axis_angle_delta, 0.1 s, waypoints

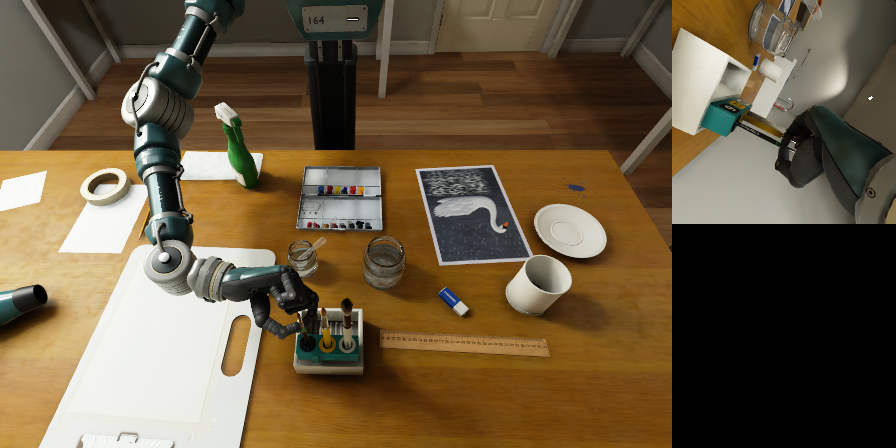R 705 -23 168, 76 63 -17, -63 77 3, 0, tips 17 38 106, 19 53 108, 7 45 63, -10 43 56, -22 42 51. Base. Camera 893 38 685, -60 -3 -80, -1 100 -3

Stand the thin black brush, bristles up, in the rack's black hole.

position: -0.1 -0.1 -0.3; thumb: 0.0 -0.1 0.0; index: 0.0 0.1 0.0; middle: 0.0 -0.1 0.1; ring: 0.0 0.0 0.1; little: 0.0 0.0 0.0
base: 0.0 0.0 0.0
